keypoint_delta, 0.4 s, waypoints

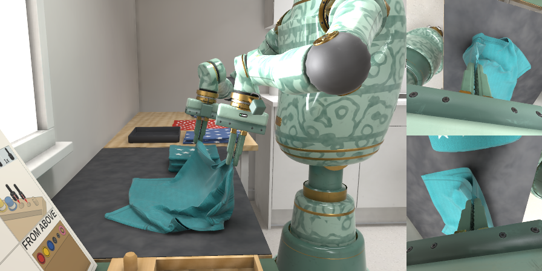R -18 242 1149, -21 98 -7, 96 22 15, 3. L 65 224 837, -21 98 -6, -98 -21 3, 4. Base. Camera 1180, 0 20 98, 100 1 0

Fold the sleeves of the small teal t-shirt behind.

R481475490494497499485496497 L481477491495497497486497498 B500500500
